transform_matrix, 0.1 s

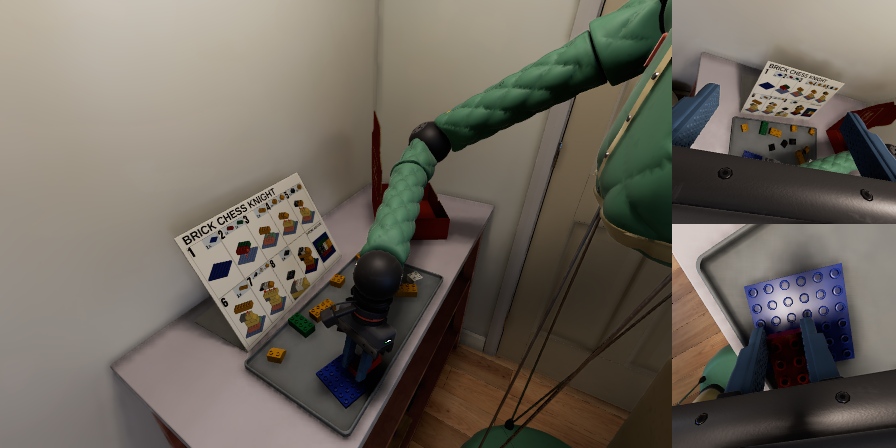R 474 293 869, 9 27 -96, 95 -31 0, 30. L 607 541 1472, 65 -41 -64, -16 -89 42, 110. Camera 264 652 1437, 48 -72 -50, -85 -53 -4
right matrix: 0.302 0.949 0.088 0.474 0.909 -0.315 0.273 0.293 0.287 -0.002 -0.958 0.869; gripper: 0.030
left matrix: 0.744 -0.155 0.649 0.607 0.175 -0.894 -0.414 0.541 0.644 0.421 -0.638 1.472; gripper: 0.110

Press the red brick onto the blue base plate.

right matrix: 0.304 0.949 0.088 0.474 0.909 -0.316 0.272 0.293 0.286 -0.002 -0.958 0.869; gripper: 0.000
left matrix: 0.744 -0.156 0.650 0.607 0.175 -0.894 -0.414 0.541 0.645 0.421 -0.637 1.472
